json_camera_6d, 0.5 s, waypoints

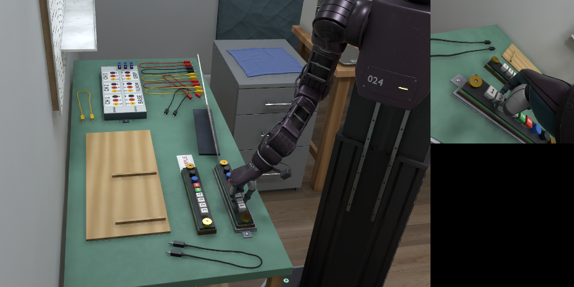R 69 157 1333, -8 84 54, -97 5 -22, 5, tips 12 28 104, 13 52 105, 6 38 52, -8 36 47, -18 35 43. Base. Camera 896, 7 -84 -54
{"arm": {"position": [0.069, 0.157, 1.333], "rotation": [0.217, 0.542, -0.812, -0.973, 0.055, -0.224], "gripper": 0.005, "thumb": [0.012, 0.028, 0.104], "index": [0.013, 0.052, 0.105], "middle": [0.006, 0.038, 0.052], "ring": [-0.008, 0.036, 0.047], "little": [-0.018, 0.035, 0.043]}, "base": [0.000, 0.000, 0.000]}

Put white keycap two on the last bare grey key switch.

{"arm": {"position": [0.068, 0.157, 1.332], "rotation": [0.218, 0.542, -0.812, -0.973, 0.055, -0.224], "gripper": 0.018, "thumb": [0.012, 0.018, 0.104], "index": [0.013, 0.061, 0.105], "middle": [0.006, 0.037, 0.057], "ring": [-0.008, 0.035, 0.050], "little": [-0.018, 0.034, 0.046]}, "base": [0.000, 0.000, 0.000]}
